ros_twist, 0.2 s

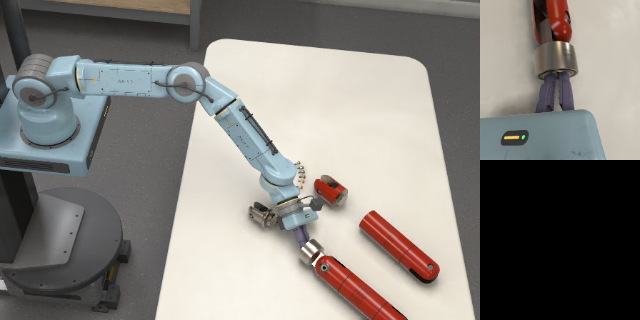R 795 -309 36, 44 -76 -48, -59 -65 48, 8. Base. Camera 626 -1206 1317, -1 67 -74, 99 8 6

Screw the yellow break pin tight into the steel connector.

twist: {linear: {x: 0.004, y: -0.006, z: -0.004}, angular: {x: 0.36, y: -0.34, z: -0.01}}
gripper: {position: 0.009}
cmd_vel: {linear: {x: 0.000, y: 0.000}, angular: {z: 0.00}}
